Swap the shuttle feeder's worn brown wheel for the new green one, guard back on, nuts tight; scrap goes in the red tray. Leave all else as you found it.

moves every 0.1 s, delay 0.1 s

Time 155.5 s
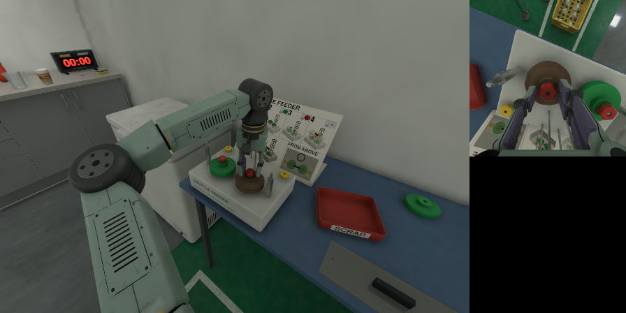C536 R514599369500600499407500535040e444559316

R500499500500445500500
R501500500500438500500
R501500500499437500500
R501500500499437500500
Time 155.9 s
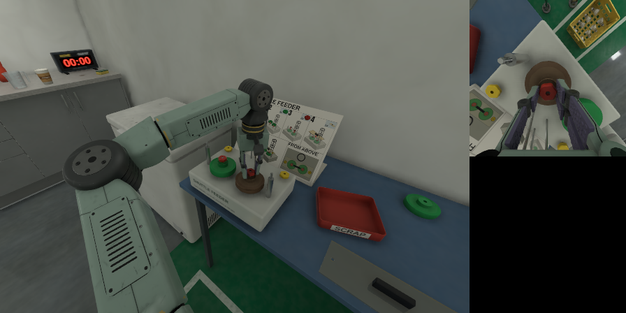C536 R514599369500600500403500475030e443555315

R501500500500437500500
R501499500500437500500
R501499500500438500500e501490496
R501499500500437500500e501494498
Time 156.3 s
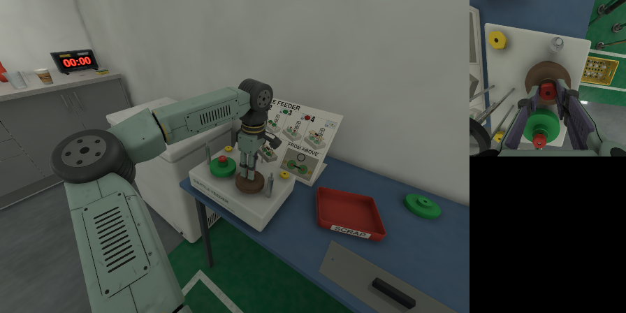C536 R514599369500600500459500409030e444548312

R502499500500437499500e500502501
R502499500500438499500e500501501
R502499500500446499500
R502499500500461499500e500505502
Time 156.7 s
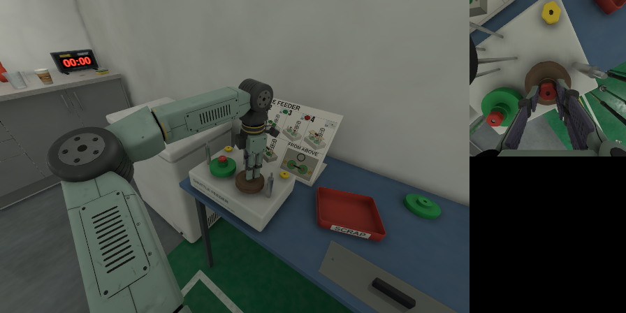C536 R514599369500600500545500411030e444548312

R502499501500496499500
R502499501500533499515
R502499501500555499510
R502500500500562499500
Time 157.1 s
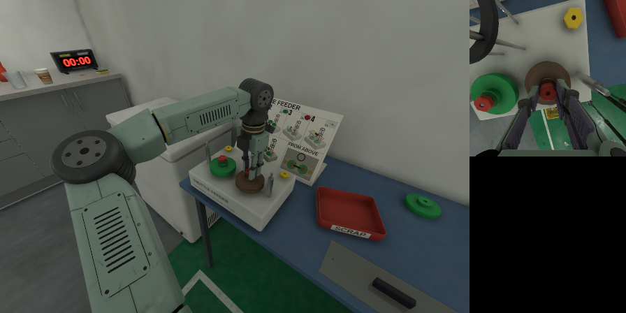C536 R514599369500600500555500417030e444550313

R499501500500562500500
R499500500500563500500e500510504
R500500500500564500500e501502502
R501500500500562500500
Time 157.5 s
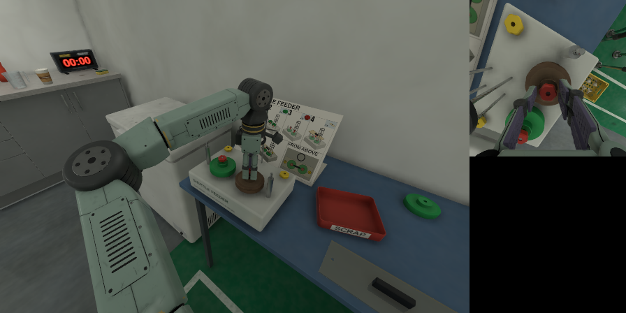C536 R514599369501600500470500405040e443556315

R500500500500563500500e501498500
R500500500500563500500e500498499
R500500500501562500500
R500500500501562500500e501498500
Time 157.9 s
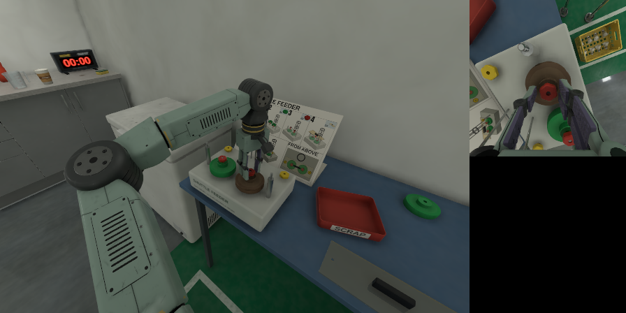C536 R514599369500600499407500462040e444556315

R500500500500553500500
R500499500500540501480e501497500
R500500500500504500500
R500499500500467500500
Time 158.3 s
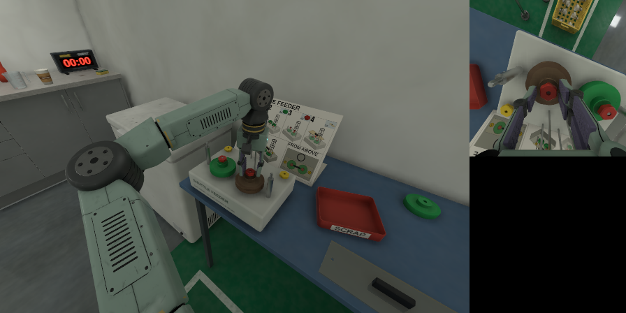C536 R514599369500600499406500535040e444556316

R500499500500445500500
R501498500500439500500
R501497500500438500500
R501497500500438500500
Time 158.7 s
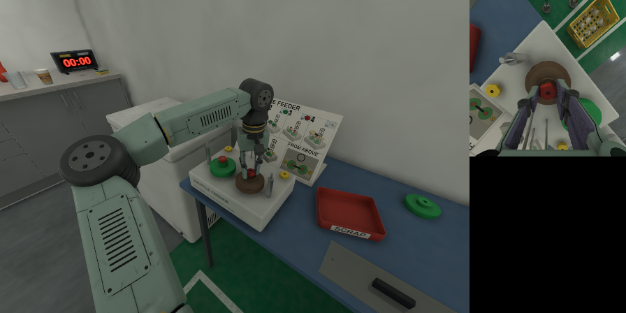C536 R514599369500600499403500474030e444552314

R501496499500438500500e501490496
R501496500500437499500e500494497
R501496500500436499500e500497499
R502496500500438499500e501499500
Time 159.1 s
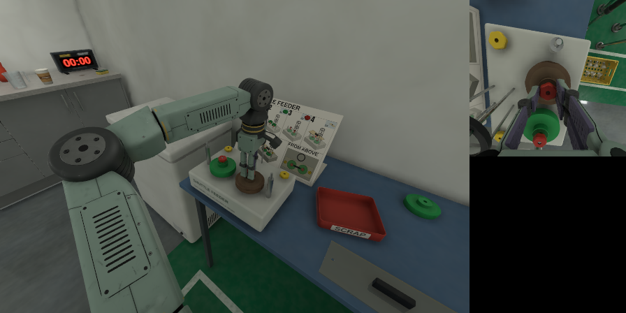C536 R514599369500600500459500409030e444547312

R502496500500437499500e501496499
R501497500500439499500e500500500
R501499500500447500500
R501500500500457500500
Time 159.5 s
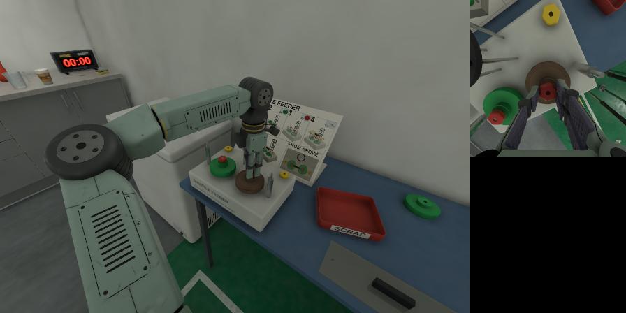C536 R514598369500600500545500411030e444547312

R501499500500474500500e501496499
hold
R501500501500498499500
hold
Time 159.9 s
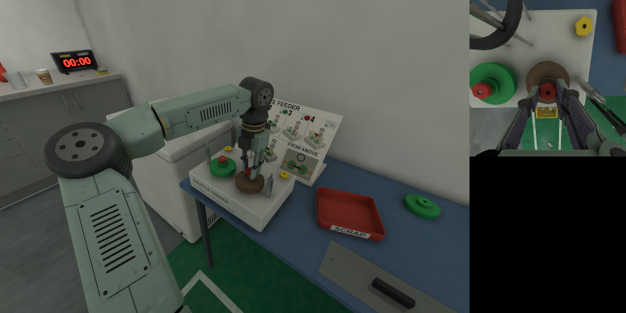C536 R514598369500600500577500436030e444545311

hold
R501495500
R501489499
R500485494500502500500e498500498
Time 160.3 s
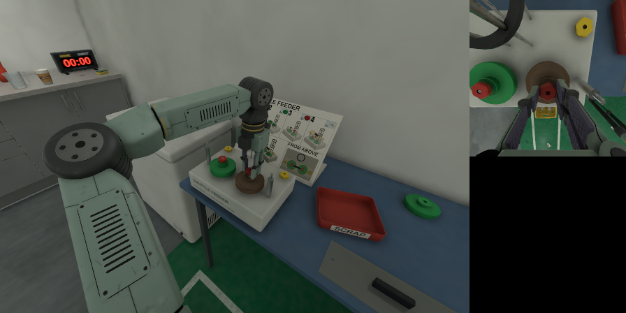C536 R514598369500600500577500436030e444545311

R499486487e493507498
R498494475500503500500e487508494
R500503465500504500500
R506514459500505500500
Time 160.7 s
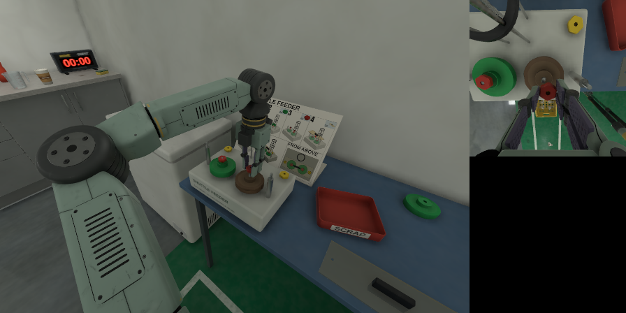C536 R514593363501600501576500435030e442546310

R511522460499505500500
R513529470499506500500
R513534480499506500500
R510532490499504500500
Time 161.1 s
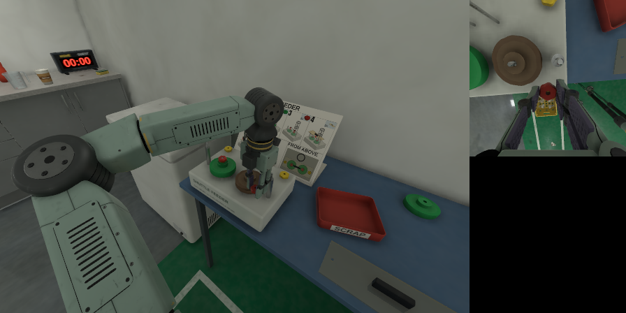C536 R517601348500600501571501429030e437548307

R505525496499502500500
R502516499
R500509500
hold
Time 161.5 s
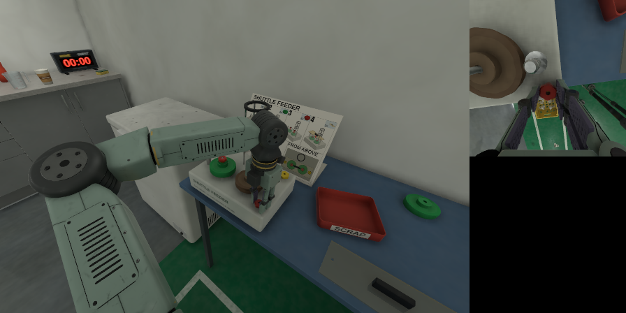C536 R520612345500600500568500427030e437553309

hold
R500499500500500500515
R501497500500500500513
R501491500500501499500
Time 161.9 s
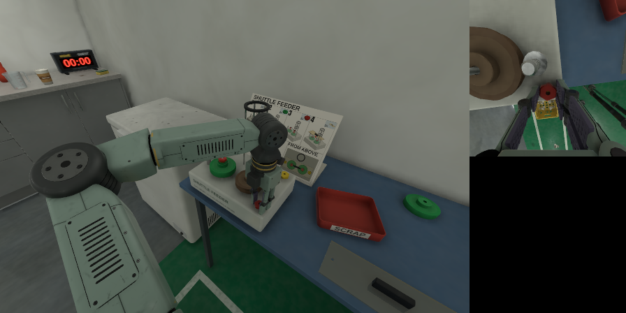C536 R520612345500600500568500427030e437553309

R500486500501502498540
R497479500502505495540
R495474500503510491540
R494475503505514487540
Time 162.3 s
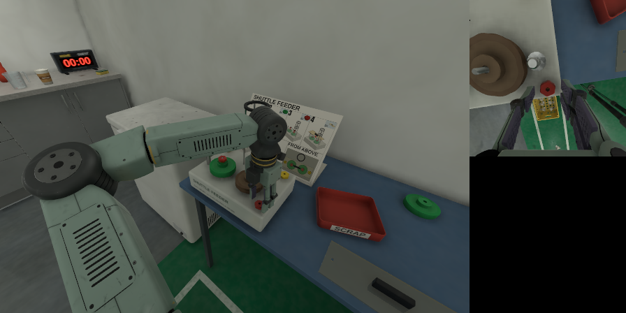C536 R520607345504600501565499424050e435552307

R493479508507517484540
R491485515509517482540
R491489521510517482535
R491492526511515482500
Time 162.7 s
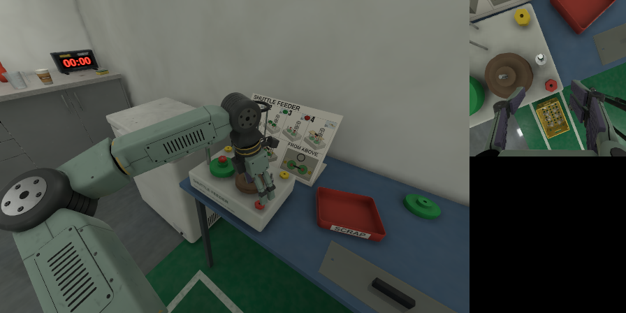C536 R517598348525596507546495411085e426562300

R492493529511513482500
R491496531509509483500
R492498531508505484500
R494500526506502487500
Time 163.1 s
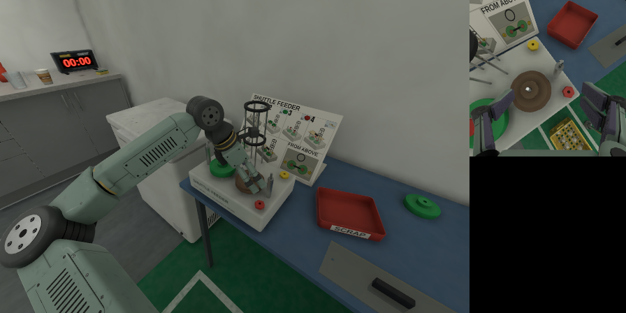C536 R513595360551585513528499404111e421579296

R496500518503501491500
R498500510
R500500503501499499500
R500500500501499500500
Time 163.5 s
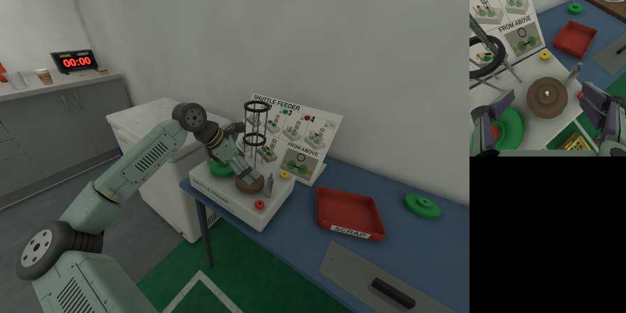C536 R512595368562577516525500403111e421587296

hold
hold
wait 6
R500501500
hold
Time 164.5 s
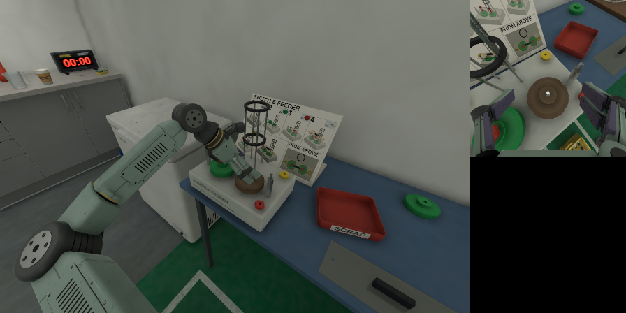C536 R512595368562576517526501403111e421587295

hold
hold
R502505501
R504511501
R505520501
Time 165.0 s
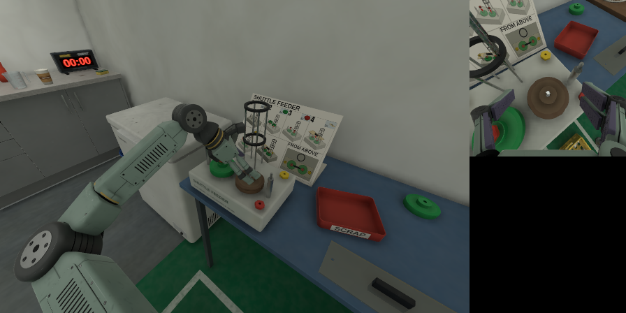C536 R512595368562576517526501403111e421588295

R506525501499500500500
R505525502
R504522501e502516499
R501515500
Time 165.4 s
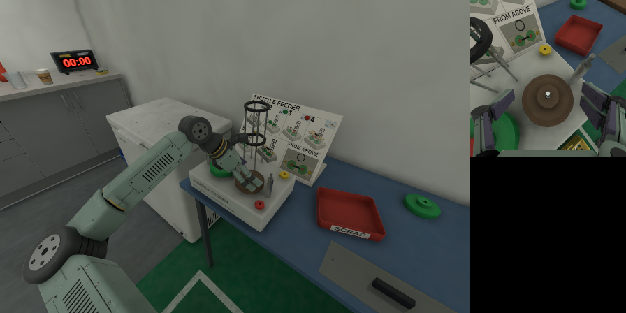C536 R514605369562577516526500403111e421592295

R500508500
hold
R500501500
R500501500500500500474
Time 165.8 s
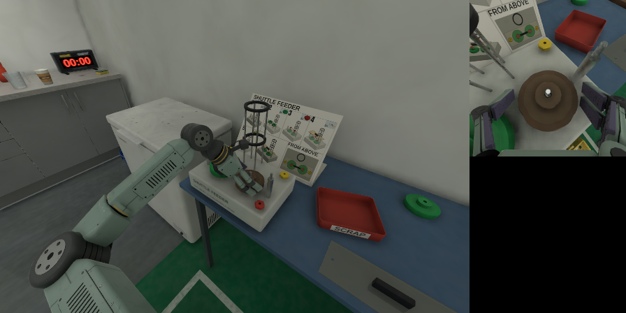C536 R514609369562577516526500403111e422596295

hold
R500500500
hold
hold
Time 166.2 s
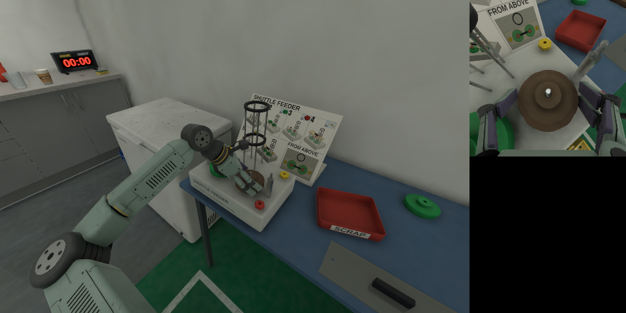C536 R514609369562577516526500403100e422596295

hold
hold
hold
R500499500
